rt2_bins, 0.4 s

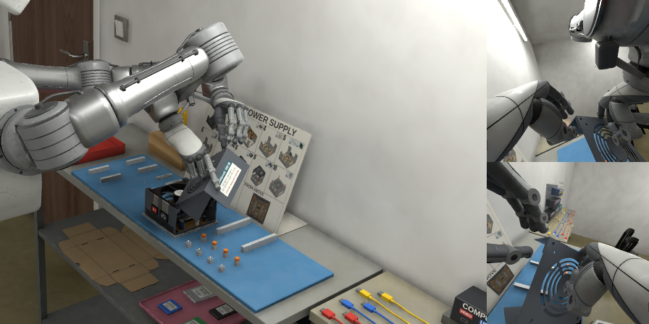R 580 -94 182, 32 -6 -95, -15 -99 2, 30, tips 22 48 87, 10 141 117, 6 47 81, -11 43 72. L 657 -95 269, -44 -55 -71, 5 77 -64, 24, tips 15 -31 135, 25 -71 135, 6 -71 135, -11 -71 131. Base. Camera -435 -1270 922, 64 65 -41, 74 -67 9

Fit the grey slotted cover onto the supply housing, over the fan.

0 128 128 128 128 128 128 217 128 128 128 128 128 128 128 128 128 128 128 128 130 119 130 127 130 130 196 128 128 128 128 128 128 128 128 128 128 128 128 128 128 128
